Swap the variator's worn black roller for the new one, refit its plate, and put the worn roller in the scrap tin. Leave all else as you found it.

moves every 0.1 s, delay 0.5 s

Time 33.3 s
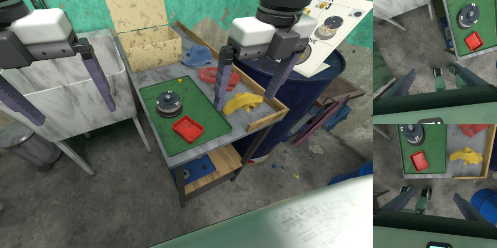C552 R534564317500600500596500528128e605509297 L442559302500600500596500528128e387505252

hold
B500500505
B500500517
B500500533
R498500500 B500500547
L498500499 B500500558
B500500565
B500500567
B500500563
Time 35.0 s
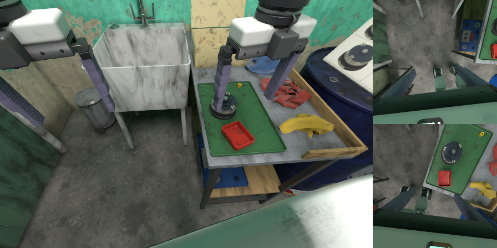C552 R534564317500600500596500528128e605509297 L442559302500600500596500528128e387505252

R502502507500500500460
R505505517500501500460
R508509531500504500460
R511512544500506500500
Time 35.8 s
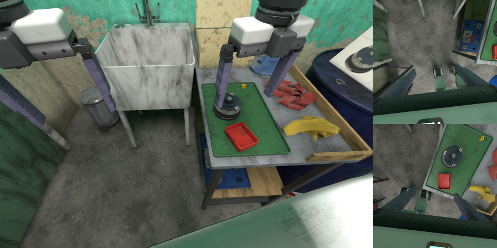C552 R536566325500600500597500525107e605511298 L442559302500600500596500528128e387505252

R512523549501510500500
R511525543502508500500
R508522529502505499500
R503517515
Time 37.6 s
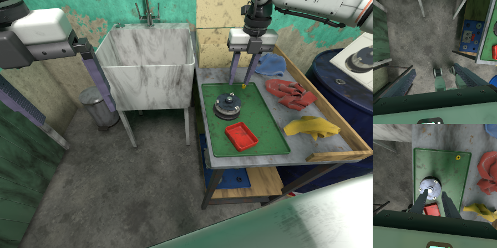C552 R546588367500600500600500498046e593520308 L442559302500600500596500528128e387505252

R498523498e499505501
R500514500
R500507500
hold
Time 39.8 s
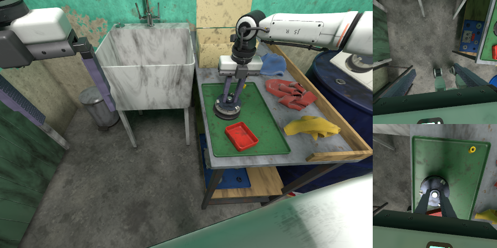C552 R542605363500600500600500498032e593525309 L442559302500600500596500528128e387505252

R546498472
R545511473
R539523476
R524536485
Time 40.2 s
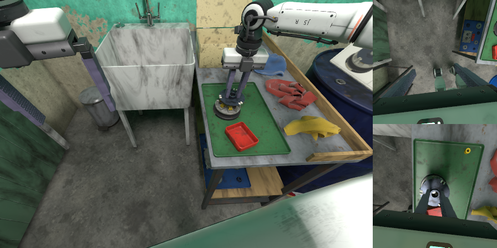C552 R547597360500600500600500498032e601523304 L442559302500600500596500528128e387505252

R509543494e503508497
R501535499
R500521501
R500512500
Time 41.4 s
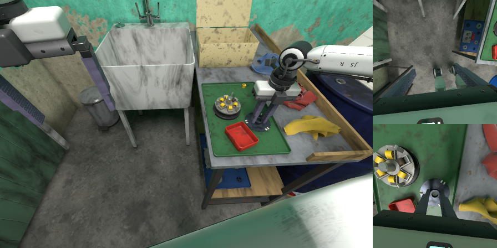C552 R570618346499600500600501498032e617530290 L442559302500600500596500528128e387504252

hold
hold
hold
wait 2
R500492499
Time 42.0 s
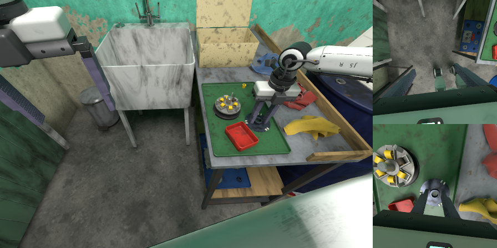C552 R570618346500600500600500498043e617530290 L442559302500600500596500528128e387504252

R499481500500502500500
R497469503500510500500
R494461506500520500500
R488463512500528500500
R481470519499534500500
R476482524499536500500e474488525
R473492527499536500500e470490526
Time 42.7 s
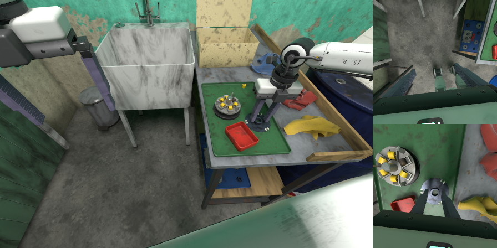C552 R570612346499600500600501495043e617529290 L442559302500600500596500528128e387504252

R471499529500533500500e466493526
R472502528500527500500
R479505522501517500500
R488508513501507500500
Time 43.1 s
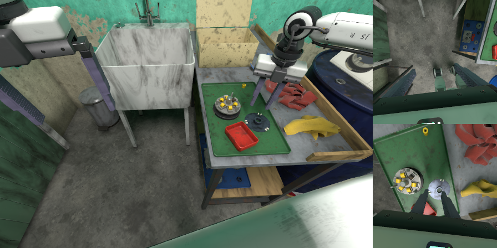C552 R564598353499600500587501451043e610524297 L442559302500600500596500528128e387504252

R495506506
hold
R500501500
hold
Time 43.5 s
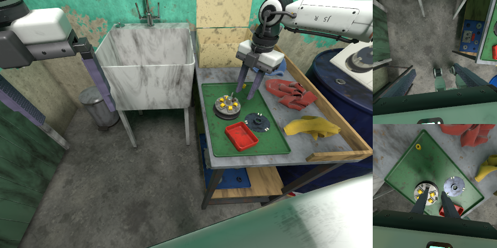C552 R551597365500600499557499418043e596522307 L442559302500600500596500528128e387504252

hold
hold
hold
R500499500500500500475
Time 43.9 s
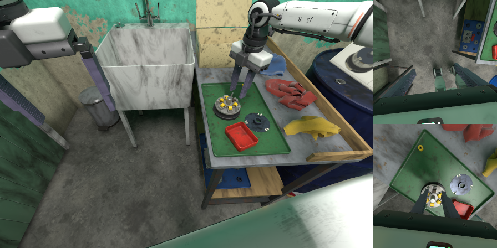C552 R549599367500600500554500416043e594523308 L442559302500600500596500528128e387504252

hold
R500500500
hold
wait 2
R500502500
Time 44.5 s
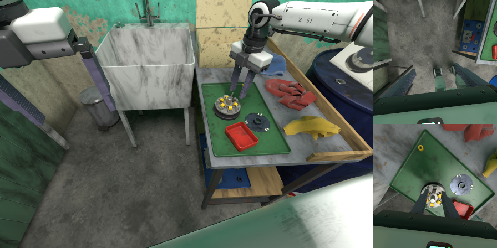C552 R549599367500600500554500416043e595523308 L442559302500600500596500528128e387504252

R500506500
R500510500
R500513500
R500512500
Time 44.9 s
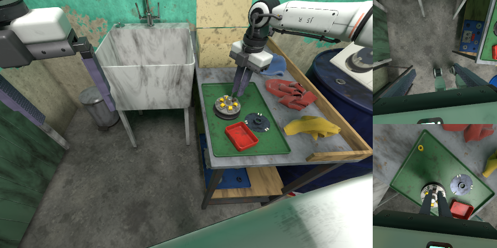C552 R549600367500600500554500416018e595523308 L442559302500600500596500528128e387504252

R500508501
R499504501
R499503501
R500504500
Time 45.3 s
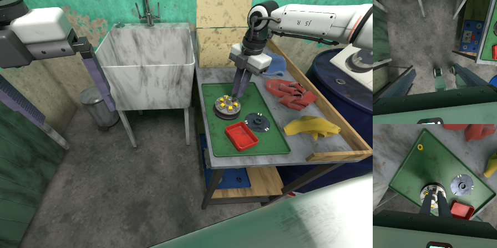C552 R549603367500600500555500416018e594525308 L442559302500600500596500528128e387504252

R500504500
R500504500
R500503500
R500502500
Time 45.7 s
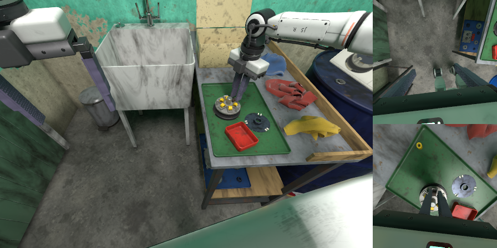C552 R549606367500600500554500416018e594526308 L442559302500600500596500528128e387504252

hold
hold
R500500500500500500483
hold
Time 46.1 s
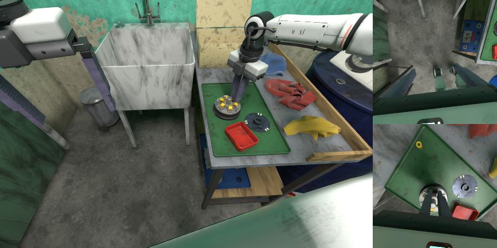C552 R549608367500600500555500416018e594527308 L442559302500600500596500528128e387504252

hold
hold
hold
hold
hold
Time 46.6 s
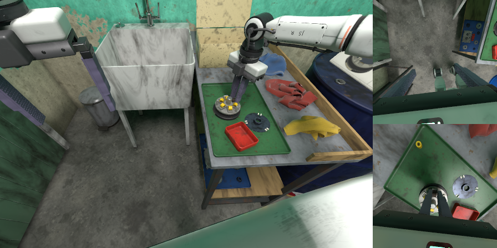C552 R549608367500600500555500416016e594527308 L442559302500600500596500528128e387504252

R501495499
R501489499
R500480499
R501473502
R506472517
R511479532
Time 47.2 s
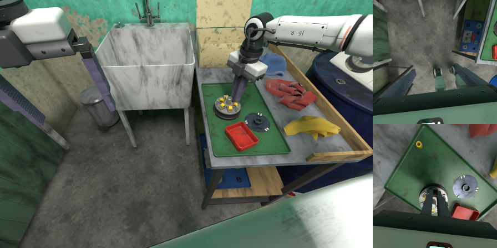C552 R549607367500600500554500416013e594526308 L442559302500600500596500528128e387504252

R513498539
R513519539
R509536527
R504545513
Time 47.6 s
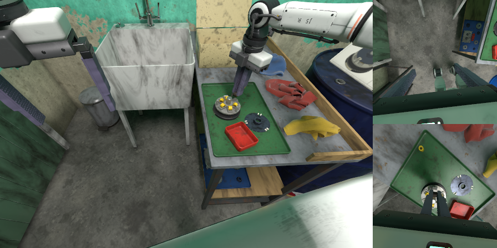C552 R550597371500600500554500416013e593523309 L442559302500600500596500528128e387505252

R502538504
R501525501
R500514500
R499508500
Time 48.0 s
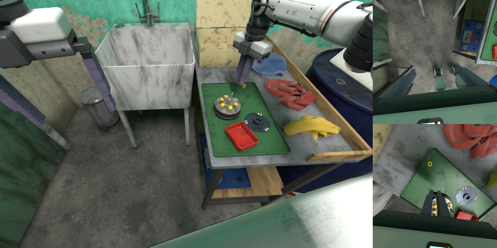C552 R555603385499600499554499416013e579529314 L442559302500600500596500528128e387504252

R500504500
R500503500
hold
hold
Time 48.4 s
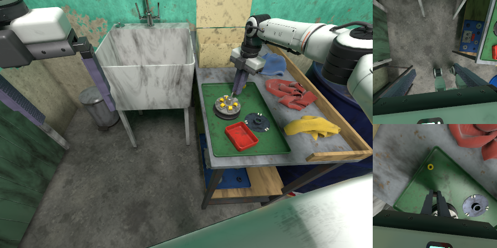C552 R556615386500600500555500416013e577535315 L442559302500600500596500528128e387504252

R500500500500500500519
hold
hold
hold
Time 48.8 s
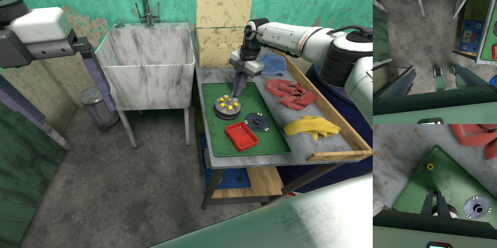C552 R556616386500600500555500416013e577536315 L442559302500600500596500528128e387504252

hold
hold
R501492501501499500500
R502485503502497499500
R507484508508488498500
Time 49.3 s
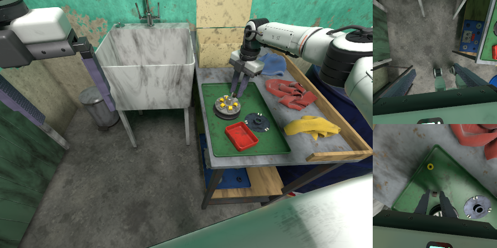C552 R556616386500600500555500416032e577536315 L442559302500600500596500528128e387504252

R512489513515479497500
R514494516520473495500e540487485
R514497516521471493500
R513498515521471490500
R513499516521472487500
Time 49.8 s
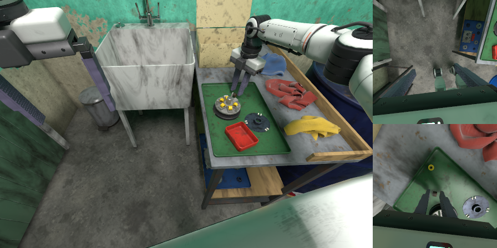C552 R556612387501600503558502419032e581533314 L442559302500600500596500528128e387504252

R513500516520475486500
R512500515518478486500
R510502513512485490500
R509503510506492494500
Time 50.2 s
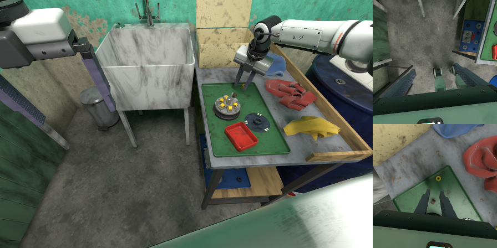C552 R562610393502596529584514447032e594529308 L442559302500600500596500528128e387505252

R506503506503497497500
R502502502
hold
hold
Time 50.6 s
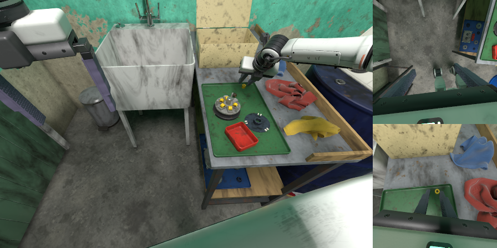C552 R568610401503580560599503490032e605531302 L442559302500600500596500528128e387505252

hold
R499506500
R499513500
R500515501
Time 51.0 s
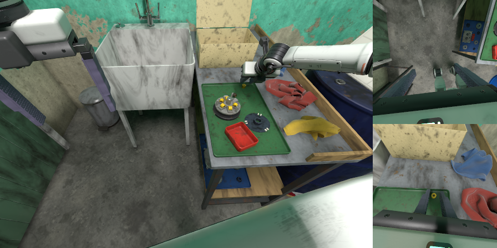C552 R570611403503578563600500495032e605531301 L442559302500600500596500528128e387505252

R500513500
R499508500
R500503500
R500501500
hold
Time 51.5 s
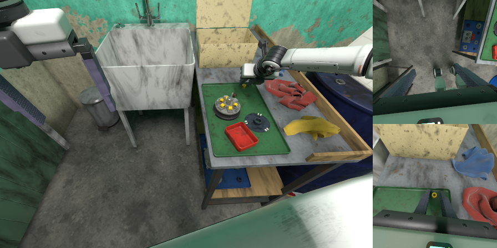C552 R570615403503578563600500495032e604533302 L442559302500600500596500528128e387505252

hold
hold
R500500500500500500476
hold
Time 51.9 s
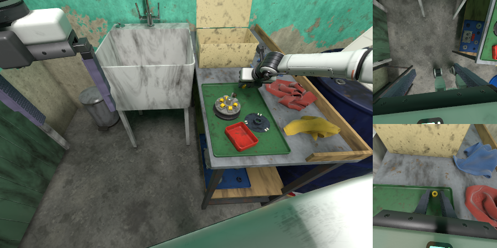C552 R570618403503578563600500495032e604534303 L442559302500600500596500528128e387505252

hold
hold
hold
hold
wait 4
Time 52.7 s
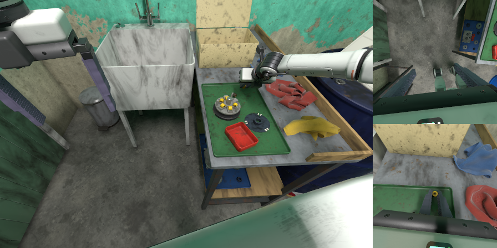C552 R569618403503578563600500495017e603534303 L442559302500600500596500528128e387505252

R501498498499503504500
R501496496498506509500
R500496493496511516500
R500496490493517523500
R501497486490523529500
R501496484487528534500
R500497483483530536500
R500498482481530535500
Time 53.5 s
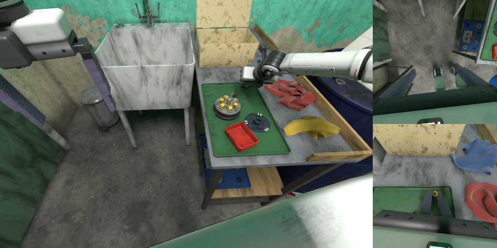C552 R570617402500579561599510488017e606534301 L442559302500600500596500528128e387505252

R500500482478531533500
R500501482476531532500e503504497
R499503482474531530500
R500504483473529528500
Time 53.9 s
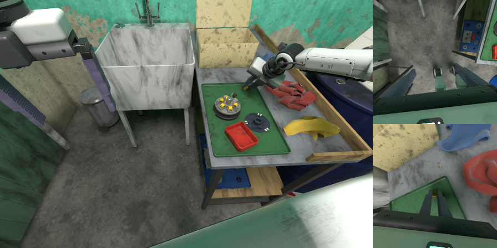C552 R570615396482585550573545449017e612536296 L442559302500600500596500528128e387505252

R499504486476524523500
R499503489480519517500
R499502492485513511500
R500502495491508507500
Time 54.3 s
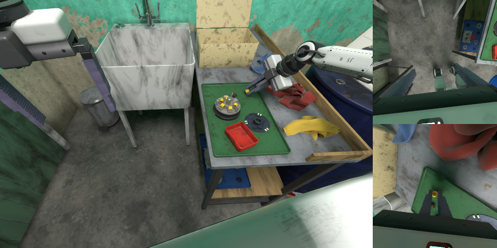C552 R570615388459585534513542410017e613538294 L442559302500600500596500528128e387505252

R500502497496503503500
R501502500
R500502500500500500500
hold
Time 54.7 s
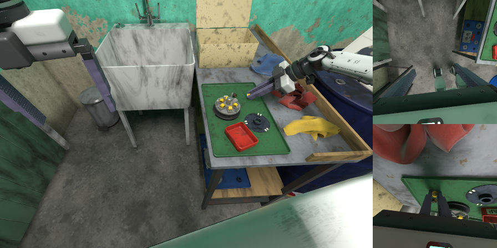C552 R570617382443579523472507404017e612541295 L442559302500600500596500528128e387505252

hold
hold
R500500500500500500511
hold
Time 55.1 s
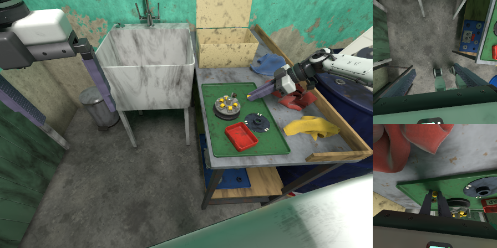C552 R570618381440578521467500406017e611542295 L442559302500600500596500528128e387505252

hold
hold
hold
hold
R500491500
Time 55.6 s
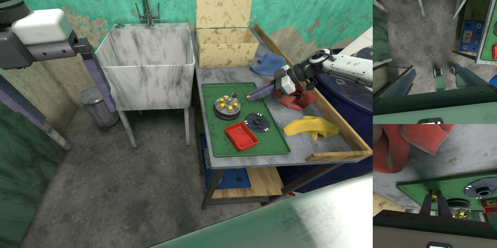C552 R570618381440577521467500406020e612542295 L442559302500600500596500528128e387505252

R500484500498502499500
R500486500489512497500
R500493500480524494500
R499496501476531492500
R500496501476534490500e485480514 Le500501500
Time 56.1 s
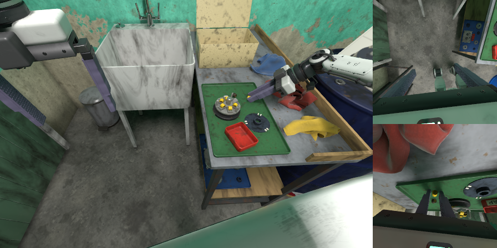C552 R570617381440578521467500406028e612542295 L442559302500600500596500528128e387505252

R500497500478536489500
R500496500480538489500
R500497500483539488500
R500497502485539487500
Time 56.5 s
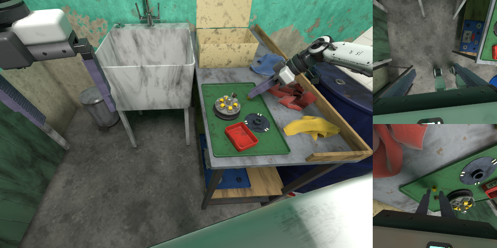C552 R570612381453587517439482423028e610536297 L442559302500600500596500528128e387505252

R499498502488538487500
R499500502491535487500
R500502502494526490500
R499503501497516494500
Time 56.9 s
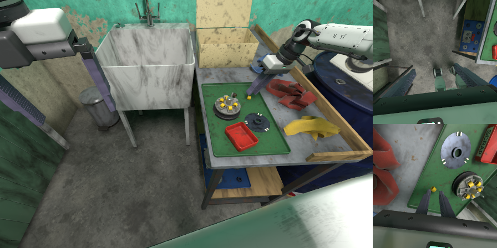C552 R570611381474596509408478468028e604530302 L442559302500600500596500528128e387505252

R500503500499507497500
R500502500
R500502500500500500500
hold
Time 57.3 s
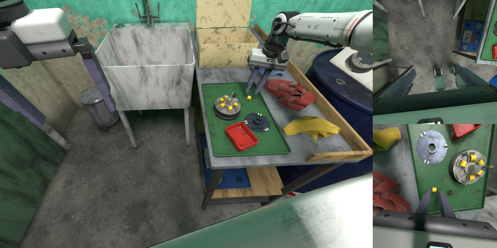C552 R570610382497600501404497527028e589526310 L442559302500600500596500528128e387505252

hold
hold
R501505500
R502510500
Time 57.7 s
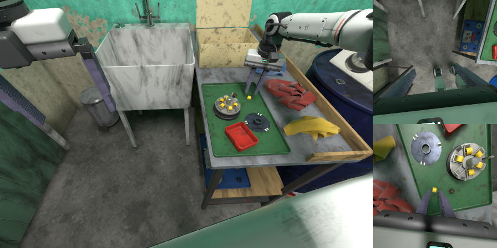C552 R570611382500600500406500533028e587526311 L442559302500600500596500528128e387505252

R501512500
R500511500
R500507500
R500504500
hold
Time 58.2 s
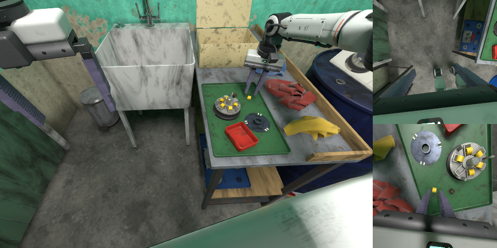C552 R570613382500600500406500533028e588527311 L442559302500600500596500528128e387505252

hold
hold
R500499500500500500472
hold
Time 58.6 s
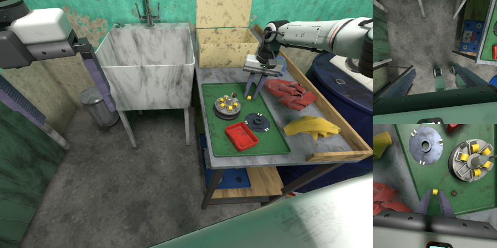C552 R571617382500600500406500533028e587529312 L442559302500600500596500528128e387505252

R500500500
hold
hold
hold
hold
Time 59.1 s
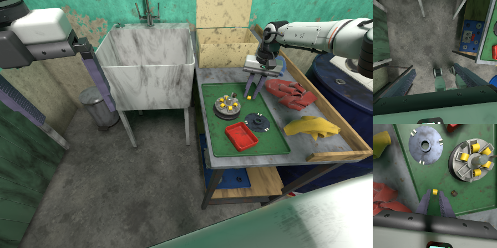C552 R571617382500600500406500533027e587529312 L442559302500600500596500528128e387505252

hold
R500493500
R500484500500501500500
R498471499500506500500
R495462497500512500500
R490461492500519500500
R484466488499524500500
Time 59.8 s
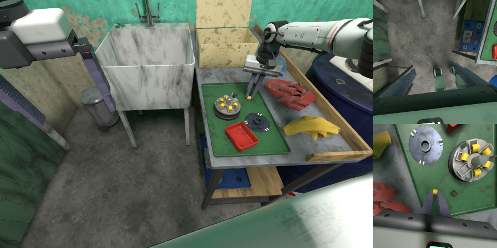C552 R571617382500600500406500533013e587528312 L442559302500600500596500528128e387505252

R475476483499526500500
R468487479499525500500
R467497477499522501500
R468504478500518501500e504501499
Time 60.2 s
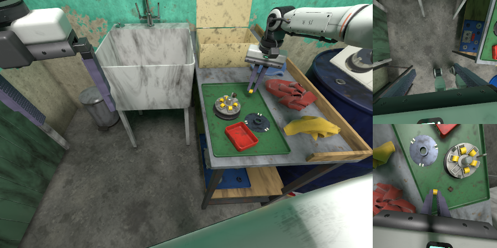C552 R569603381500600501411500545013e590520309 L442559302500600500596500528128e387505252

R478509485500511500500e503506500
R488510493499505500500
R495508498
hold
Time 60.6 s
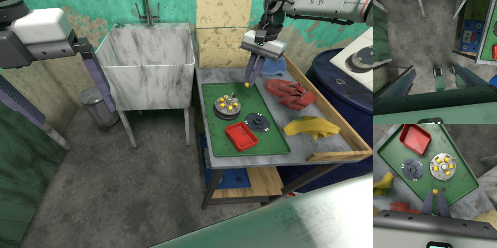C552 R557594373500600500434500575013e591513307 L442559302500600500596500528128e387505252

R500501500
hold
hold
hold
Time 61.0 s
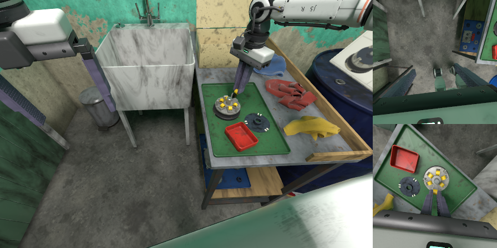C552 R549597368500600500445500584013e591516308 L442559302500600500596500528128e387505252

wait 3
R501504500
R502507499
R501511499
R500513500
R500512501
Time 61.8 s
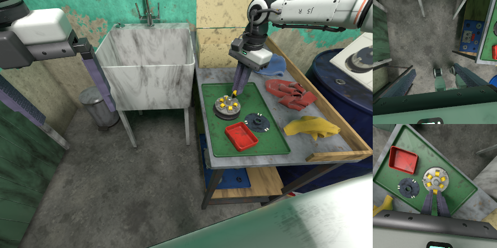C552 R549598368500600500445500584013e591516308 L442559302500600500596500528128e387505252

R500510501
R500507501
R500504501
R499503500
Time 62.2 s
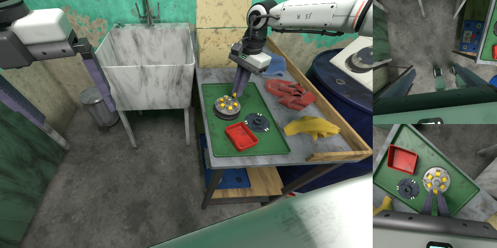C552 R549603367500600500445500584013e591518308 L442559302500600500596500528128e387505252

hold
R500501499
R501501499
R501502499
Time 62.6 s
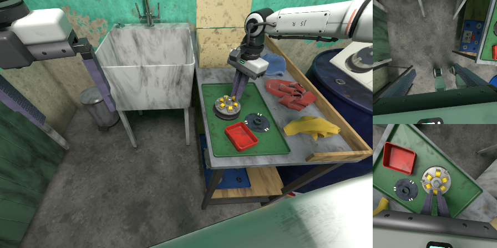C552 R549606368500600500445500584013e591519309 L442559302500600500596500528128e387505252

R501503499
R501504500500500500500
R500505500
hold
